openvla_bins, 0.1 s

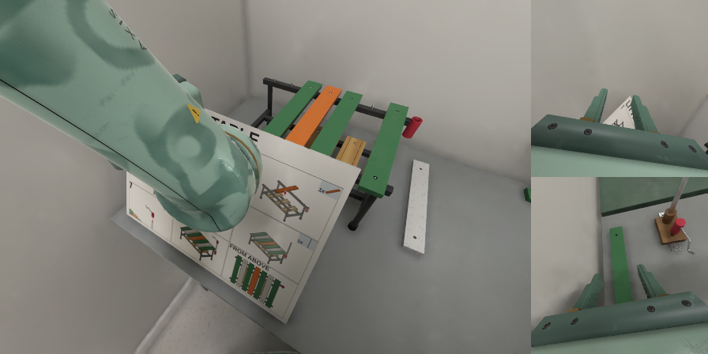R 741 35 444, 62 69 37, -45 70 -56, 62. L -193 -114 276, -71 -55 44, 70 -56 44, 43. Base. Camera 457, 0 -63 -78

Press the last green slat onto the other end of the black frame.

135 133 130 128 131 132 143 132 133 130 127 133 134 99 128 128 128
